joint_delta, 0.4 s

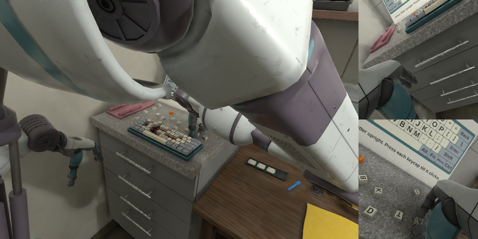R joints 45 43 -64 118 14 -91 84, 573 -148 871, 0 0 -100, 93 -36 0, 3, tips 24 40 133, 27 74 136, 9 54 90. L joints -30 19 -9 137 -5 -60 22, 292 200 782, 2 2 -100, -100 1 -2, 119, tips 22 14 152, 30 -130 154, 6 -130 154. Torso joints 560. Base. Camera -162 -305 1332, 84 28 -47, 35 -93 7

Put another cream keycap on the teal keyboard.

R516489510541515444498498t500501500i500499500m500500500 L500501501500501501500500t500500500m500500500 B500500500
